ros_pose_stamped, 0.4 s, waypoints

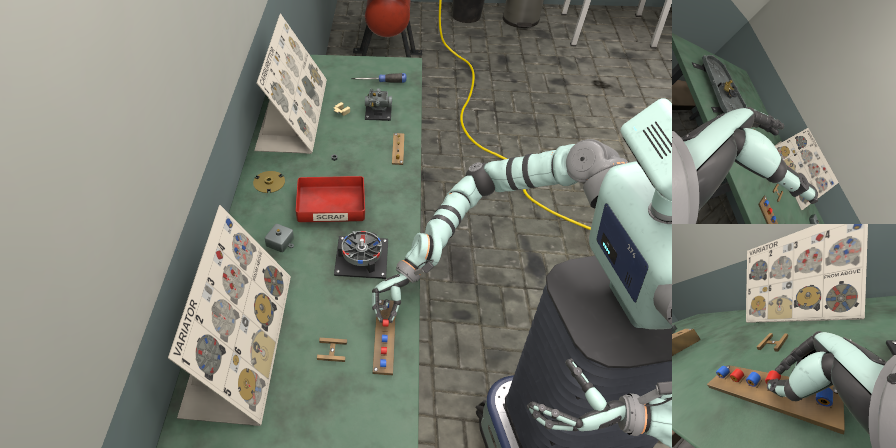R 602 -76 37, 20 81 -55, 97 -24 1, 4, tips 13 26 104, 14 48 105, 5 37 59. L 408 316 347, 57 -81 15, -81 -53 26, 81, tips 13 10 103, 18 -89 104, 3 -89 105. Base. Camera 824 762 1290, -9 -68 -73, -99 16 -3
right_pose: {position: {x: 0.6020, y: -0.0763, z: 0.0370}, orientation: {x: -0.692, y: -0.546, z: -0.374, w: 0.288}}
right_gripper: {position: 0.0036}
right_thumb: {thumb_x: 0.0126, thumb_y: 0.0261, thumb_z: 0.1044}
right_index: {index_x: 0.0136, index_y: 0.0479, index_z: 0.1051}
right_middle: {middle_x: 0.0049, middle_y: 0.0366, middle_z: 0.0593}
left_pose: {position: {x: 0.4083, y: 0.3162, z: 0.3470}, orientation: {x: 0.615, y: -0.220, z: 0.622, w: 0.432}}
left_gripper: {position: 0.0806}
left_thumb: {thumb_x: 0.0127, thumb_y: 0.0103, thumb_z: 0.1033}
left_index: {index_x: 0.0178, index_y: -0.0890, index_z: 0.1043}
left_middle: {middle_x: 0.0034, middle_y: -0.0895, middle_z: 0.1053}
base: {forward: 0.0000, left: 0.0000, turn_left: 0.000}

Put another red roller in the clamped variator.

right_pose: {position: {x: 0.6017, y: -0.1053, z: 0.0989}, orientation: {x: -0.659, y: -0.615, z: -0.349, w: 0.257}}
right_gripper: {position: 0.0000}
right_thumb: {thumb_x: 0.0136, thumb_y: 0.0379, thumb_z: 0.1014}
right_index: {index_x: 0.0151, index_y: 0.0384, index_z: 0.1018}
right_middle: {middle_x: 0.0049, middle_y: 0.0366, middle_z: 0.0565}
left_pose: {position: {x: 0.4084, y: 0.3162, z: 0.3470}, orientation: {x: 0.615, y: -0.220, z: 0.622, w: 0.432}}
base: {forward: -0.0001, left: 0.0002, turn_left: 0.000}
